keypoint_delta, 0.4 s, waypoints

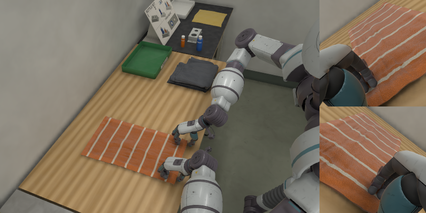R 123 1113 872, -8 100 2, -96 -8 25, 40, tips 21 26 153, 30 85 155, 6 87 154. L 58 1113 677, -7 100 4, 92 8 -38, 40, tips 21 -26 153, 30 -87 154, 6 -87 155. Base. Camera 1136, 0 70 71, 100 0 0

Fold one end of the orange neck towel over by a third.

R491504503483499506513501498t501507500i500490500m500492500 L491502504487500505509500495t501495500i500507500m500508500 B500499500
